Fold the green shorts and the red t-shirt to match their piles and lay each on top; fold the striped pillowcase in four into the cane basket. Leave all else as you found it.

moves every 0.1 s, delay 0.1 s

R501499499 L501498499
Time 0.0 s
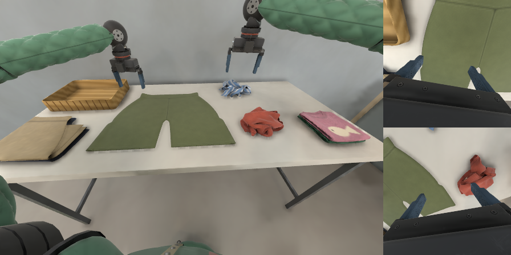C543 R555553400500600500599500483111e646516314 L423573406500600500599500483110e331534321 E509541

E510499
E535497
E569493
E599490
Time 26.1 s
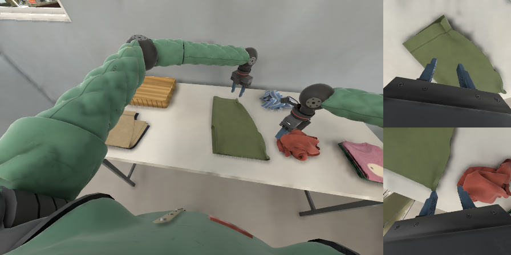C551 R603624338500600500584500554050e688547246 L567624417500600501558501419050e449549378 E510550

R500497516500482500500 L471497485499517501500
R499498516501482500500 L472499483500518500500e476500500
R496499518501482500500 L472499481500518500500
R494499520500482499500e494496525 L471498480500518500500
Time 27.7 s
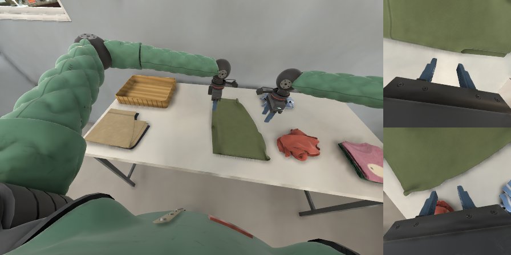C551 R597627367499600500518500598050e679545275 L531626391500600500481500402050e408547375 E510550

hold
hold
L498499500
R497498499 L498500500
hold
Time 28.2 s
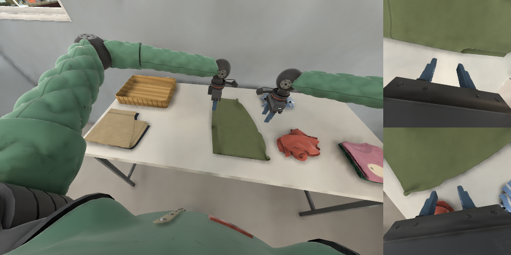C551 R597627367499600500518500598050e679545275 L531627391500600500481500402050e407547375 E510550

hold
hold
R496508503501500499503 L502507496500500500503
R492517506501500499506 L507517492500500500506
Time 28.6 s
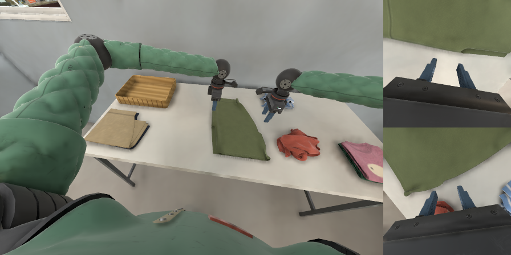C551 R596627368499600500518500598050e679545275 L531627391500600500481500402050e407548375 E510550

R488527510500500500500e488509525 L512528489
R486531513500500500510 L514532488500500500504
R486535512500500500500 L514535487
R488534509 L511534488
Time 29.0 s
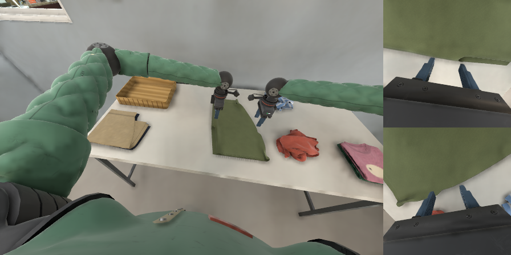C551 R591641372500600500518500598060e676550282 L536641387499600500481500402060e413554376 E510550

R492527505 L507527492e515518502
R495522502e492512513 L503522494
R498518500e494507510 L500518497
R498514501501500500503 L499515499500500499503
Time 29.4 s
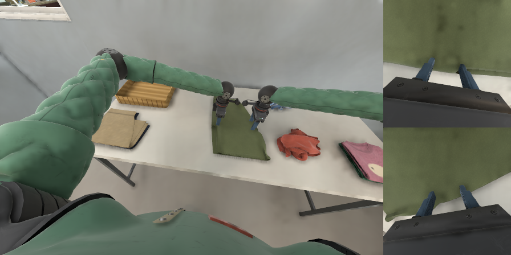C551 R589651374500600500518500598060e672555288 L539651384499600500481500402060e418560377 E510550

R498514499 L499514499
R499509499500500500500 L499509500500500500500
R499504499 L500505499500500500497
R499502499 L499503499500500500490
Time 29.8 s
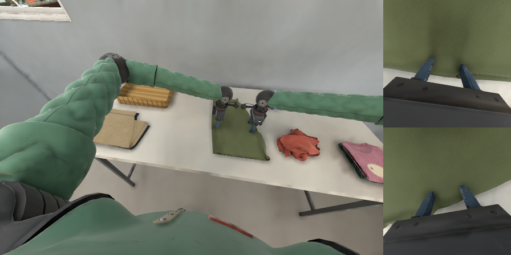C551 R589656375500600500518500598063e672556289 L539656384500600500481500402062e418563377 E510550

L499503500500500500490
hold
L499503499500500500509
hold
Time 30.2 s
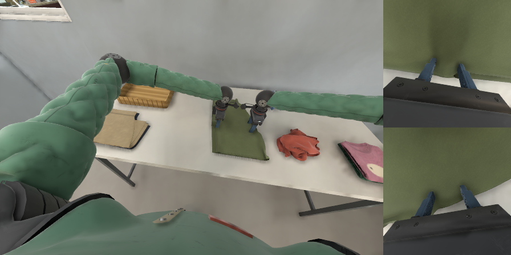C551 R589656375500600500518500598063e672557290 L539656385500600500481500402061e419564377 E510550

hold
hold
R499502499500500500490 L499502499500500500492
hold
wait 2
